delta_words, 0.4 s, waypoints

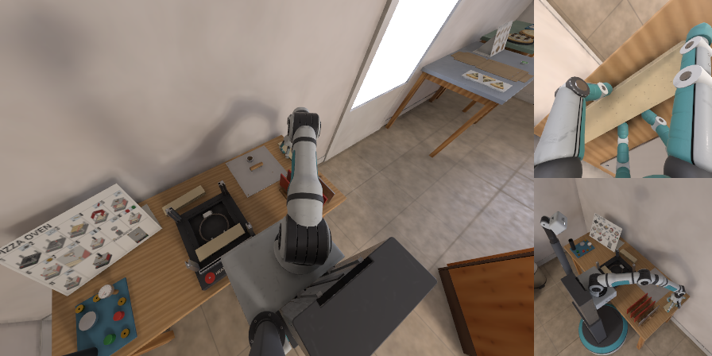R 153 889 807, 0 100 0, -87 0 -50, 62, tips 0 -39 146, 112 -36 130, 23 32 147, -23 31 146, -113 -36 129. Base. Camera 906, 0 83 56, 100 0 0

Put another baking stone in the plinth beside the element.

R right 0 ccw 1 close 21t500535481i492503507m482474485r518474485l507502506 B500500500
